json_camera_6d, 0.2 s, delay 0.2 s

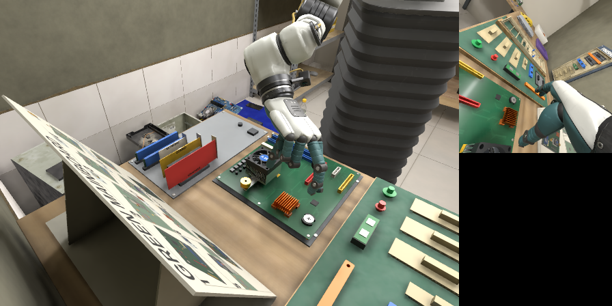R 116 39 512, -13 94 32, 58 33 -75, 96, tips 16 -10 124, 23 105 125, 6 103 126, -10 40 66, -21 39 60. Base. Camera 441, 1 -78 -62
{"arm": {"position": [0.116, 0.039, 0.512], "rotation": [0.806, -0.083, 0.587, 0.577, 0.334, -0.746], "gripper": 0.096, "thumb": [0.016, -0.010, 0.124], "index": [0.023, 0.105, 0.125], "middle": [0.006, 0.103, 0.126], "ring": [-0.010, 0.040, 0.066], "little": [-0.021, 0.039, 0.060]}, "base": [0.000, 0.000, 0.000]}

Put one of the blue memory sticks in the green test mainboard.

{"arm": {"position": [0.116, 0.032, 0.508], "rotation": [0.799, -0.090, 0.594, 0.587, 0.329, -0.740], "gripper": 0.081, "thumb": [0.015, 0.002, 0.124], "index": [0.024, 0.091, 0.125], "middle": [0.006, 0.094, 0.125], "ring": [-0.010, 0.040, 0.066], "little": [-0.022, 0.039, 0.060]}, "base": [0.000, 0.000, 0.000]}
